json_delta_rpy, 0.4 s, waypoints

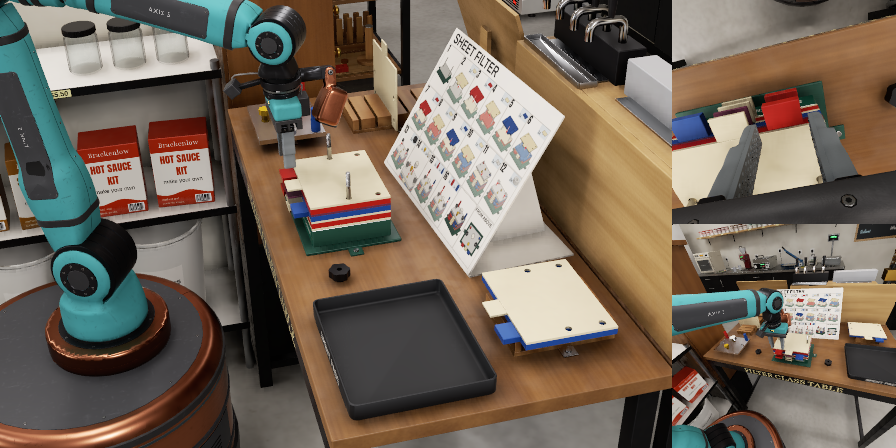R 406 -258 118, 0 0 -100, 18 98 0, 41. Camera -73 -1692 897, 31 79 -52, 92 -39 -4

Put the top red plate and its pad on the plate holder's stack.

{"arm": {"position": {"x": 0.6, "y": -0.3, "z": -33.6}, "rotation": {"roll": 0.0, "pitch": 0.1, "yaw": -0.5}}}
